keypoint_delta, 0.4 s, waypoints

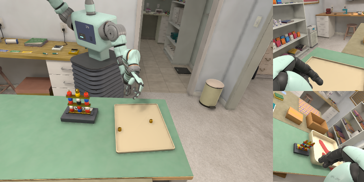R -502 62 918, 0 100 0, -56 0 -83, 81, tips 13 -10 103, 18 89 104, 3 90 105. L 11 414 618, -36 76 -53, -82 0 57, 16, tips 13 -20 105, 13 -59 105, 5 -37 62. Base. Camera 536, 5 53 85, 100 -9 0

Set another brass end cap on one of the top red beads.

R500500500 L619578480501501499501501500t500500499i500501500m500500500 B500500500
